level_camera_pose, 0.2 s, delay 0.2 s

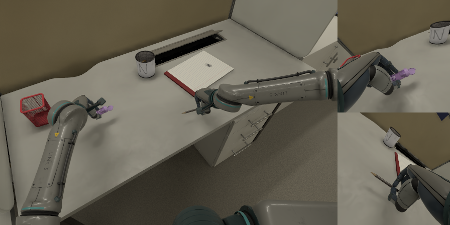R 132 608 505, -2 100 7, -32 -7 95, 0, tips 18 38 104, 20 53 103, 7 33 73, -8 29 66, -17 31 59. L -264 580 462, 24 93 29, 60 10 -80, 17, tips 15 -29 122, 23 -62 123, 6 -61 123, -8 -28 64, -17 -31 56. Camera 654, 1 78 63, 100 -1 0
R533652376498600507468493595000t500500500i500500500m500500500r500500500l500500500 L434645366524593529560510420017t500500500i500500500m500500500r500500500l500500500

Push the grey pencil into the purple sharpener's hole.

R536639382490592538481460590000t500502498i501495497r499500498l501500501 L458638370529593523540510409003t503472488i498513496m499515493r500500499
